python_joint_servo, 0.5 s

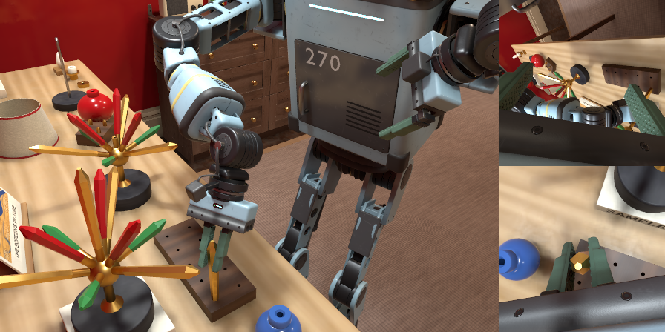R joints 94 6 -105 78 56 -59 -111, 558 43 138, 48 14 -87, 29 -96 0, 17. L joints 78 73 -45 134 -51 76 -162, 276 187 401, -14 -69 -71, 64 48 -59, 110. Torso joints 501. Base. Camera 921 436 697, -64 -54 -55, -66 75 2
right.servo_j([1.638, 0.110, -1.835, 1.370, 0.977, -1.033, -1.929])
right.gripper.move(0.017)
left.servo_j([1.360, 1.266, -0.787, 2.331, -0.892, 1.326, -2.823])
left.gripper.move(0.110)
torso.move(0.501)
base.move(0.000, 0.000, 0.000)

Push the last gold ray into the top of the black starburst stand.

right.servo_j([1.723, 0.198, -1.797, 1.538, 1.014, -1.120, -1.907])
right.gripper.move(0.000)
left.servo_j([1.361, 1.265, -0.787, 2.332, -0.893, 1.326, -2.822])
